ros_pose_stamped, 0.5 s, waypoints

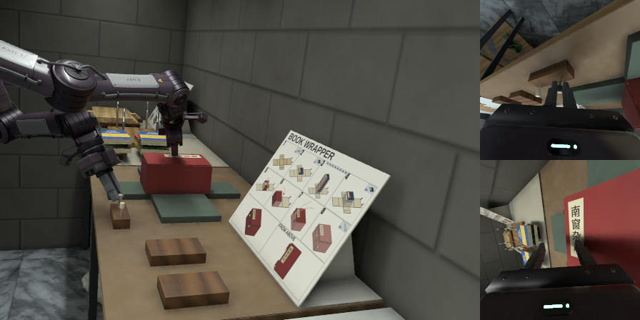R 669 120 149, 21 69 -69, -1 -70 -71, 60. L 478 -110 57, 46 -34 -82, 59 81 0, 10. Base. Camera 364 -1248 457, 35 90 -24, 93 -34 11
right_pose: {position: {x: 0.6695, y: 0.1201, z: 0.1491}, orientation: {x: -0.918, y: 0.044, z: -0.099, w: 0.383}}
right_gripper: {position: 0.0597}
left_pose: {position: {x: 0.4783, y: -0.1097, z: 0.0569}, orientation: {x: 0.293, y: 0.908, z: -0.094, w: 0.285}}
left_gripper: {position: 0.0101}
base: {forward: 0.0000, left: 0.0000, turn_left: 0.000}

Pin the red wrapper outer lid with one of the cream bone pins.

right_pose: {position: {x: 0.6691, y: 0.1196, z: 0.1473}, orientation: {x: -0.918, y: 0.045, z: -0.097, w: 0.381}}
right_gripper: {position: 0.0601}
left_pose: {position: {x: 0.4788, y: -0.1068, z: 0.1015}, orientation: {x: 0.299, y: 0.905, z: -0.089, w: 0.288}}
left_gripper: {position: 0.0000}
